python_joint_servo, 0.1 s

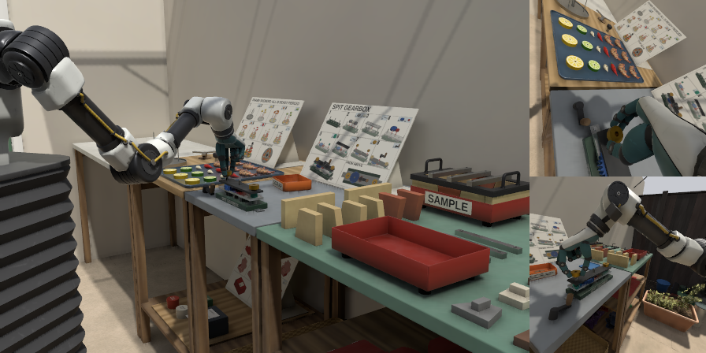R joints 36 12 82 16 -81 -8, 613 -299 83, 0 0 -100, 99 13 0, 21, tips 15 29 124, 24 64 126, 7 65 125, -10 43 56, -22 42 51. Torso joints 377. Base. Camera -783 -1009 386, 90 38 -20, 38 -92 -1
arm.servo_j([0.633, 0.205, 1.437, 0.287, -1.410, -0.147])
arm.gripper.move(0.021)
arm.move_thumb(0.015, 0.029, 0.124)
arm.move_index(0.024, 0.064, 0.126)
arm.move_middle(0.007, 0.065, 0.125)
arm.move_ring(-0.010, 0.043, 0.056)
arm.move_little(-0.022, 0.042, 0.051)
torso.move(0.377)
base.move(0.000, 0.000, 0.000)

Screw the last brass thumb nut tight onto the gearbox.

arm.servo_j([0.628, 0.204, 1.438, 0.286, -1.406, -0.147])
arm.gripper.move(0.006)
arm.move_thumb(0.017, 0.047, 0.119)
arm.move_index(0.023, 0.056, 0.123)
arm.move_middle(0.006, 0.057, 0.122)
arm.move_little(-0.021, 0.041, 0.052)
